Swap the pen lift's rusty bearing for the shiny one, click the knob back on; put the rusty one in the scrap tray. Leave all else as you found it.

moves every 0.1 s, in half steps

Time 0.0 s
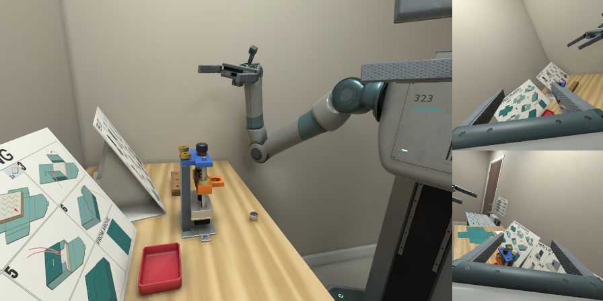C517 R493490429451507413414482547128e544567493 L541487317407507537537532587128e656504229

R504498500 L504498500
B498504495
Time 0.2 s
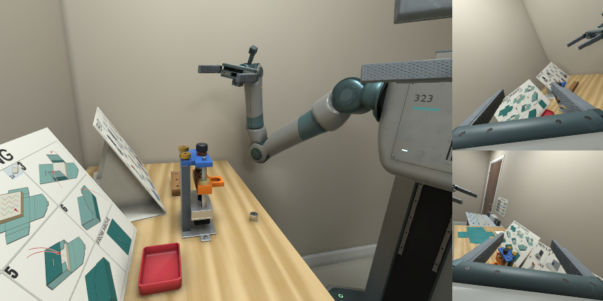C517 R493490429451507413414482547128e544567493 L541488317407507537537532587128e656504229

B495513482
B490525465
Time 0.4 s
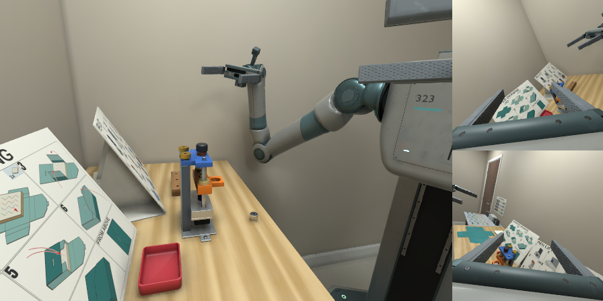C517 R497491433448507415415483550128e548567495 L541488320409507540540532586128e654504227

R509492496 L509496496 B486536450
B482544440
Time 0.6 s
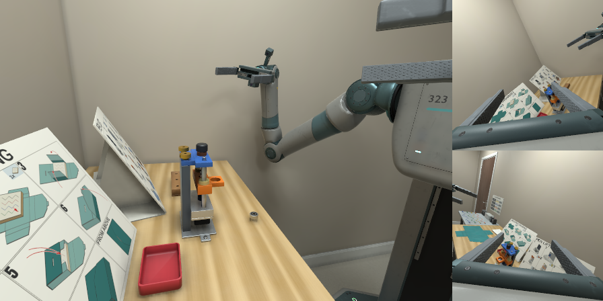C517 R509490440442507419419482556128e563567498 L544487324412507547547532582128e650504224

B481548435
B482548434
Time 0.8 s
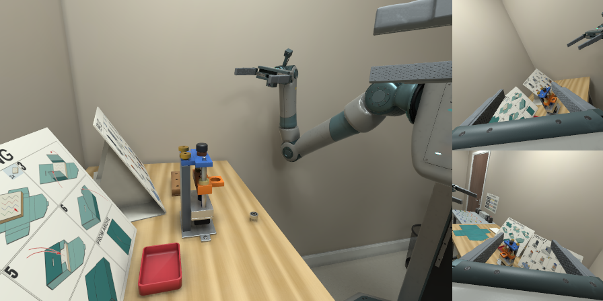C517 R525490448434507425425482564128e583567500 L548487329417507556555532577128e643504219

B484544439
B486536450
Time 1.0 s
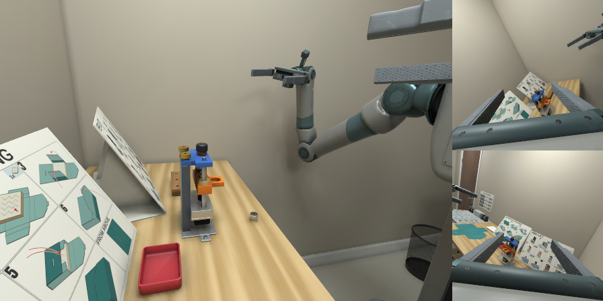C517 R538490454428507431431482570128e602567501 L550487333422507563561532572128e635504215

B490525465
B495513481
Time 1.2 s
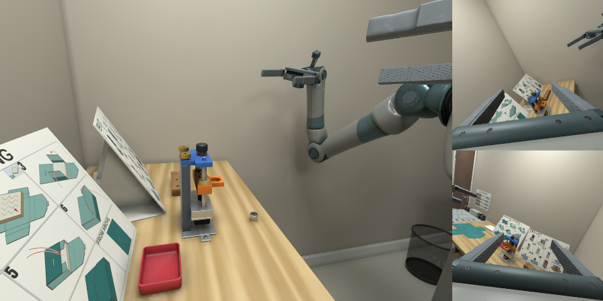C517 R546489456425507435435482574128e614567500 L552487335425507566565532570128e630504213

hold
hold
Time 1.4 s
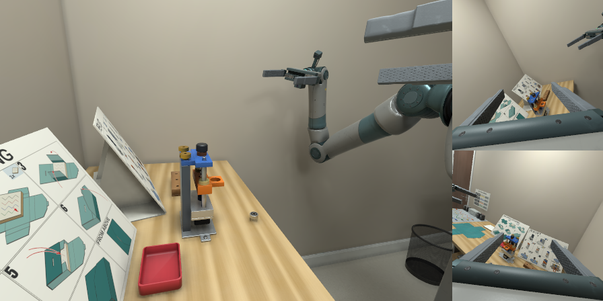C517 R545490457424507435435482574128e616567500 L552488335426507567565532569128e629504213

hold
hold
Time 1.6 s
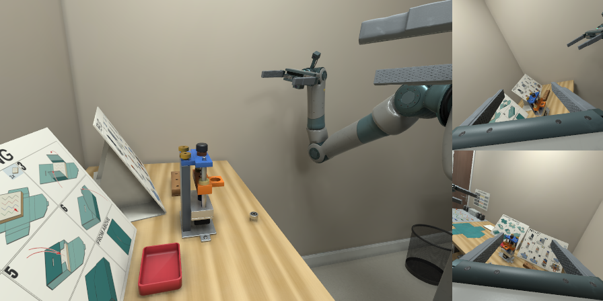C517 R545490457424507435435482574128e616567500 L551488336426507567565532569128e629504213

hold
hold
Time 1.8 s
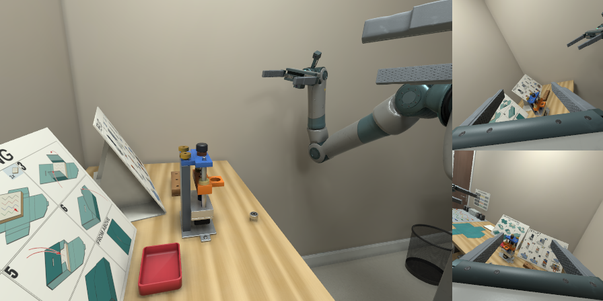C517 R546490457424507435435482574128e616567500 L552487336426507567565532569128e629504213

hold
hold
hold
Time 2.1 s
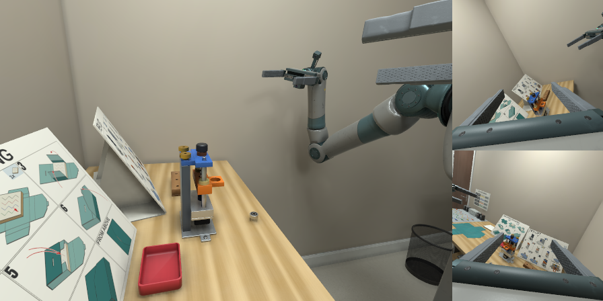C517 R545490457424507435435482574128e616567500 L552487336426507567565532569128e629504213

hold
R489512479501502497496
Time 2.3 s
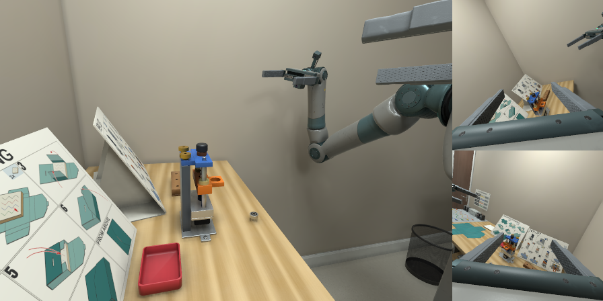C517 R545490457424507435435482574126e616567500 L552487336426507567565532569128e629504213

R471530458503504492490
R453550435505508487500
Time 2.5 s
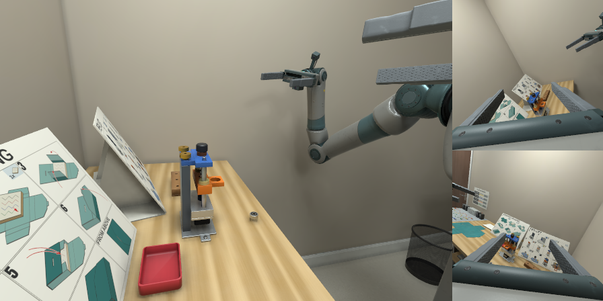C517 R542493453424510436435483575118e616568500 L552487336426507566565532569128e629504213

R443560422506510482493
R440566415507512480500
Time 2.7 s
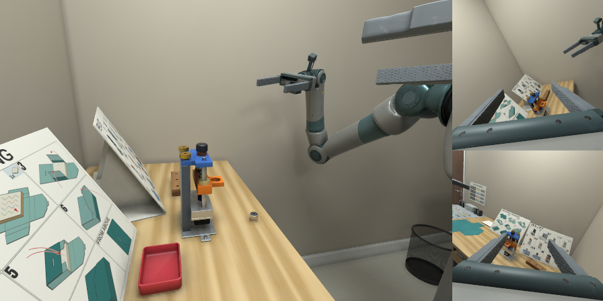C517 R536499446422516439437486576111e615568500 L552487336426507566565532569128e629504213

R436568412507512480491
R436568412508514477500
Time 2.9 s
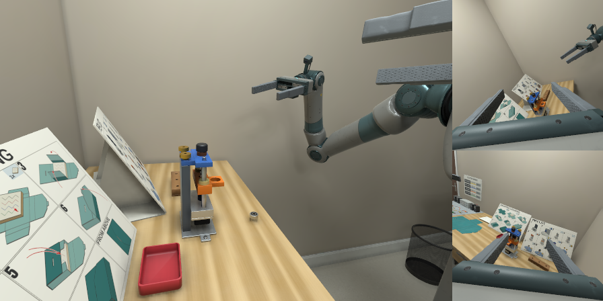C517 R530505438421522442439488578102e614566500 L552487336426507566565532569128e629504213

R436568412509516475493
R440564415509516470500
